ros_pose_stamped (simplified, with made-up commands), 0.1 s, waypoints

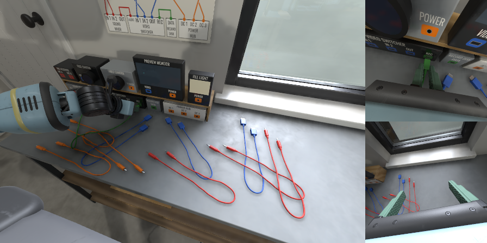R 505 -343 264, 69 11 -71, 15 -99 -1, 110. L 616 356 32, 71 0 -70, 0 -100 0, 15. Base. Head 17 46. Camera 230 24 432, 67 21 -72, 29 -96 0
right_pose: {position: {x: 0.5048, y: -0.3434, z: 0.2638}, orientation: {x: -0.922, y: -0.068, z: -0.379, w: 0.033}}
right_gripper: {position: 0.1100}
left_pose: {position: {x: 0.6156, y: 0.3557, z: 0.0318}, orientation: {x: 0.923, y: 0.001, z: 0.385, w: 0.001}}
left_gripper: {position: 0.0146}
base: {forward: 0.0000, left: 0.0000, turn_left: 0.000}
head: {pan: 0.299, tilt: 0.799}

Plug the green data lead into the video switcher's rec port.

right_pose: {position: {x: 0.5055, y: -0.3435, z: 0.2639}, orientation: {x: -0.922, y: -0.068, z: -0.379, w: 0.033}}
left_pose: {position: {x: 0.6259, y: 0.3559, z: 0.0320}, orientation: {x: 0.924, y: -0.003, z: 0.381, w: 0.004}}
left_gripper: {position: 0.0000}
base: {forward: 0.0001, left: -0.0003, turn_left: 0.000}
head: {pan: 0.294, tilt: 0.799}
